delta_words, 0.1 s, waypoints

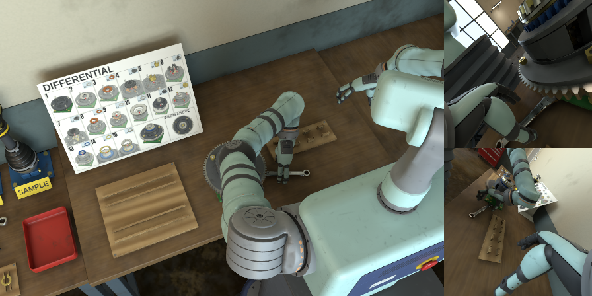R 383 1027 787, -1 100 0, -99 -1 15, 81, tips 13 -8 104, 18 86 105, 4 86 105. L 158 1147 623, -5 100 -7, -4 7 100, 60, tips 13 -4 104, 17 -76 105, 4 -79 105. Base. Camera 1180, -1 85 52, 100 1 0

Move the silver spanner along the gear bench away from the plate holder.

R left 1 tipaway 0 close 1t500500501i501499500m500500500 L down 2 near 1 close 11t500494500i500507500m500508500 B499500500
